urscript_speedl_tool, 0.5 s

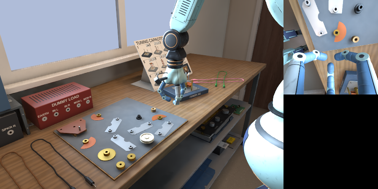R 121 358 727, 1 100 0, -14 0 99, 22, tips 0 -19 132, 16 9 132, -16 9 133. Base. Camera 1234, -1 40 91, 100 3 0

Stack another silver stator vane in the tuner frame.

speedl(in_tool([0.061, -0.101, 0.072, 0.00, 0.00, -0.63]), a=5)
rq_move(216)
set_thumb([0.000, 0.000, 0.000])
set_index([0.000, 0.000, 0.000])
set_middle([0.000, 0.000, 0.000])
set_base([0.000, 0.000, 0.000])
